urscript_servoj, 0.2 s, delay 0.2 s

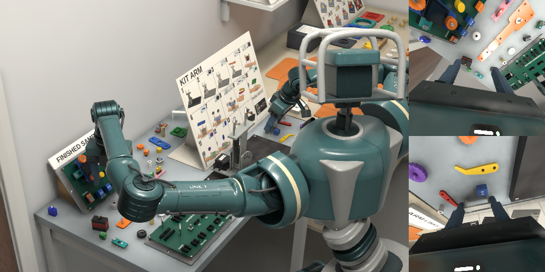R joints 94 61 -97 116 -104 70 43, 482 -234 828, 37 10 -93, -27 96 0, 56. L joints 134 71 -124 97 -76 97 -22, 426 422 934, 1 0 -100, -70 -71 -1, 71. Torso joints 253. Base. Camera -752 1075 1935, 65 -53 -54, -63 -77 0
servoj([1.6476, 1.0617, -1.6871, 2.0259, -1.8183, 1.2145, 0.7461]) # right
rq_move(124) # right
servoj([2.3393, 1.2375, -2.1611, 1.6853, -1.3284, 1.6846, -0.3921]) # left
rq_move(90) # left
set_torso([0.253])
set_base([0.000, 0.000, 0.0000])

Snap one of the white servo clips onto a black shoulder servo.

servoj([1.7025, 1.0611, -1.6358, 2.0190, -1.7264, 1.2757, 0.6674]) # right
rq_move(151) # right
set_base([0.000, 0.000, 0.0001])
